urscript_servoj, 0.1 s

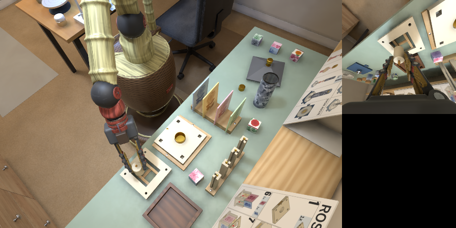R joints 54 -3 39 95 20 23 -34, 425 -484 104, 38 -29 -88, 60 80 -1, 34. Torso joints 73. Camera 723 -582 848, -35 38 -86, 82 57 -9
servoj([0.9480, -0.0538, 0.6738, 1.6526, 0.3495, 0.4096, -0.5975])
rq_move(189)
set_torso([0.073])

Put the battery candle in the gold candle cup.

servoj([0.8659, -0.1221, 0.6688, 1.7414, 0.2943, 0.3888, -0.4870])
rq_move(207)
